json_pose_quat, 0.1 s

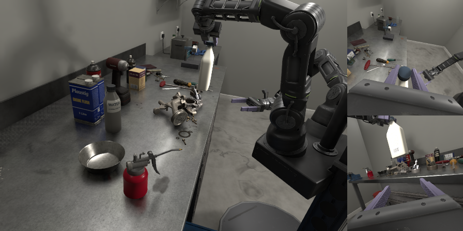R 463 4 904, 23 97 2, 97 -23 1, 95. L 509 241 1251, 51 -64 -57, -78 -62 0, 38. Camera -344 930 1426, 75 -46 -47, -48 -87 8
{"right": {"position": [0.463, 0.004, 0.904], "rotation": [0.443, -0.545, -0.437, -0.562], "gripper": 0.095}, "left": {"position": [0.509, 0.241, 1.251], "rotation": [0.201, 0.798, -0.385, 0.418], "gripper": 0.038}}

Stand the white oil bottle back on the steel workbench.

{"left": {"position": [0.499, 0.299, 1.264], "rotation": [0.162, 0.830, -0.310, 0.435], "gripper": 0.000}}
